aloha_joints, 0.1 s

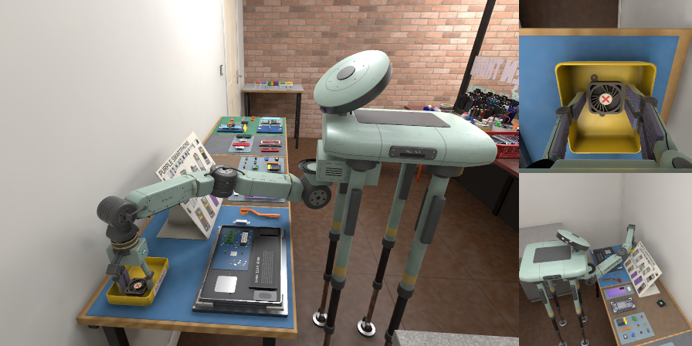R joints -19 104 -91 48 -79 99 -28, 710 461 11, 0 0 -100, 99 11 0, 64. Torso joints 521. Base. Camera 262 961 651, 16 -88 -45, -98 -18 0
[-0.329, 1.822, -1.585, 0.844, -1.375, 1.730, -0.495, 0.53, 0.521, 0.000, 0.000, 0.000]

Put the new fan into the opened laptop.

[-0.328, 1.824, -1.584, 0.844, -1.374, 1.732, -0.495, 0.55, 0.521, 0.000, 0.000, 0.000]
